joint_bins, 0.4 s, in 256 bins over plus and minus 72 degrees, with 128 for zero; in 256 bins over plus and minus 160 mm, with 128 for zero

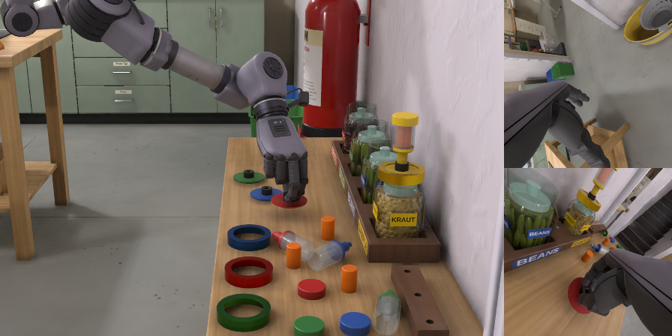R joints -23 46 82 8 -69 109, 247 -679 47, 0 0 -100, -14 -99 0, 12, tips 15 34 124, 22 61 125, 5 62 125, -11 40 61, -27 38 56. L joints -16 15 124 -20 -101 -1, 274 436 180, -48 48 -73, -87 -29 39, 96, tips 15 12 123, 26 -105 124, 5 -106 125, -16 -106 122, -40 -102 103. Torso joints 738. Base. Camera -375 -1706 507, 44 84 -33, 88 -47 0

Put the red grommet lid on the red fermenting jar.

145 120 145 120 100 116 0 128 128 128 128 128 128 128 128 128 128 128 126 128 129 126 128 128 128 128 128 128 255 128 128 128 128 128 128 128 128 128 128 128 128 128 128 128 128 128 128 128
